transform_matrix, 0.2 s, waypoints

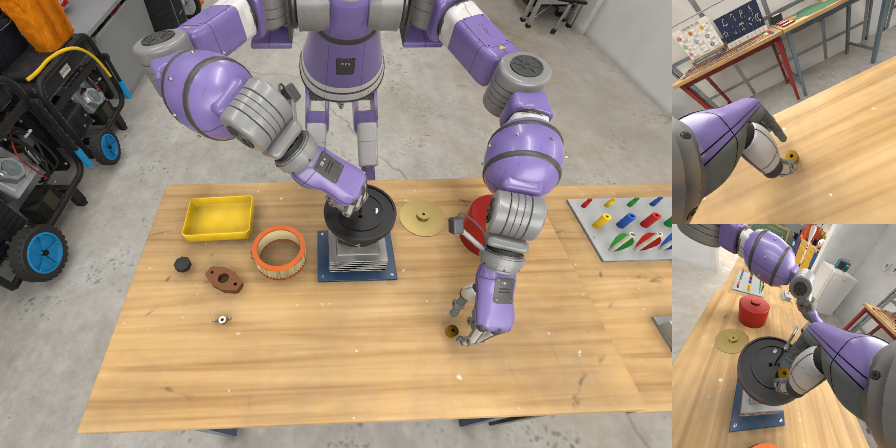R 573 -27 188, -19 8 -98, 40 92 0, 7, tips 14 31 124, 15 63 126, 6 44 64, -10 42 57. L 750 176 50, 0 -21 -98, -100 -1 0, 20, tips 15 -22 124, 15 -71 126, 6 -43 74, -10 -40 66. Base. Camera 939 -57 631, -59 2 -81, 3 100 1
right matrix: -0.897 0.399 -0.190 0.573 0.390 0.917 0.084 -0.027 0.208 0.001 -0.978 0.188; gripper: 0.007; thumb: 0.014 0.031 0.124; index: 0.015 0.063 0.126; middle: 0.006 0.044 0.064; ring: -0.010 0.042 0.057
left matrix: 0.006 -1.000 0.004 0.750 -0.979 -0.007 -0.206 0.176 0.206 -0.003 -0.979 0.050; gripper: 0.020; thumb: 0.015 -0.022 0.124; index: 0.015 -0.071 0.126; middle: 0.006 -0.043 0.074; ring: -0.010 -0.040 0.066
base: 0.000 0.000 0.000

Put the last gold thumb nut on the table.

right matrix: -0.897 0.399 -0.190 0.573 0.390 0.917 0.084 -0.027 0.208 0.001 -0.978 0.197; gripper: 0.000; thumb: 0.015 0.037 0.123; index: 0.016 0.057 0.124; middle: 0.006 0.044 0.065; ring: -0.010 0.042 0.058
left matrix: 0.006 -1.000 0.004 0.749 -0.979 -0.007 -0.206 0.175 0.206 -0.003 -0.979 0.073; gripper: 0.012; thumb: 0.015 -0.027 0.124; index: 0.015 -0.066 0.126
